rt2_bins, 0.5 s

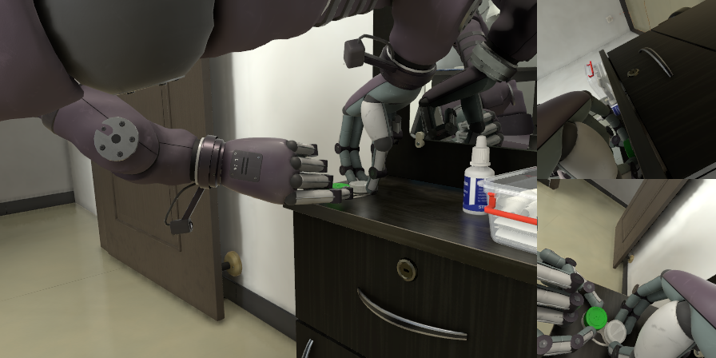R 699 -432 640, 0 4 -100, 60 80 3, 19, tips 16 26 139, 23 63 140, 7 56 140, -9 37 58, -23 36 52. L 666 -395 634, 91 -36 -21, 36 93 0, 6, tips 13 -34 137, 14 -70 137, 7 -38 65, -9 -36 58, -23 -36 52. Camera 92 -680 789, 81 54 -21, 55 -84 -4

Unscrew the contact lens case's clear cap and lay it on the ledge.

0 128 128 128 128 128 128 255 128 128 128 128 128 128 128 130 129 128 128 128 128 128 128 128 128 128 127 127 129 255 129 128 128 128 128 129 128 128 128 128 128 128 128 128 128
